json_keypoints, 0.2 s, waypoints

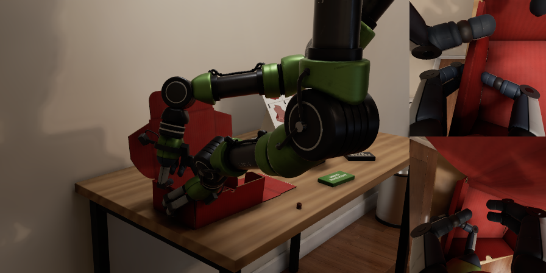R 545 87 81, 30 -33 -90, 34 -84 42, 22, tips 0 -17 126, 12 22 130, -12 22 131. L 504 125 23, 69 23 -69, 3 -96 -28, 5, tips 0 13 126, 12 -11 131, -12 -8 132. Base. Camera -265 811 501, 67 -69 -27, -72 -70 1
{"right": {"points": [509.8, 126.0, 188.3, 538.1, 104.7, 71.7, 552.7, 69.0, 89.4], "thumb": [0.0, -17.5, 125.8], "index": [11.5, 22.1, 130.4], "middle": [-11.5, 22.0, 130.6]}, "left": {"points": [421.4, 97.2, 106.2, 504.2, 112.6, 19.8, 503.3, 136.7, 26.9], "thumb": [0.0, 12.6, 126.3], "index": [11.5, -10.7, 131.2], "middle": [-11.5, -8.5, 131.7]}, "base": [0.0, 0.0, 0.000]}

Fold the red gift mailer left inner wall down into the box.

{"right": {"points": [512.2, 126.9, 186.8, 536.1, 116.6, 64.6, 559.6, 58.7, 93.6], "thumb": [0.0, -45.5, 135.8], "index": [11.5, 21.4, 130.5], "middle": [-11.5, 21.7, 131.0]}, "left": {"points": [423.8, 98.3, 104.1, 506.6, 116.1, 18.5, 505.9, 135.3, 24.1], "thumb": [0.0, 10.4, 125.1], "index": [11.5, -3.2, 127.1], "middle": [-11.5, -5.6, 130.6]}, "base": [-0.1, 0.1, 0.000]}
